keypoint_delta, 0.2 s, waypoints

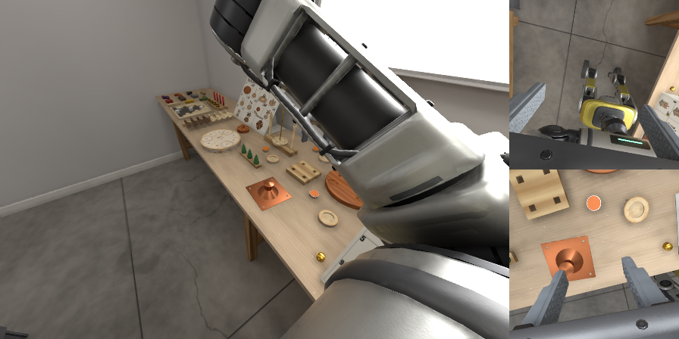R 184 278 461, 1 100 0, 52 0 -85, 64. L -277 -44 45, 0 100 0, 82 0 57, 110. Base. Head -35 40. Camera 1371, 0 64 77, 100 0 0

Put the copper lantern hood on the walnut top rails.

R452509516498500501497501501 L500500500 B500500500
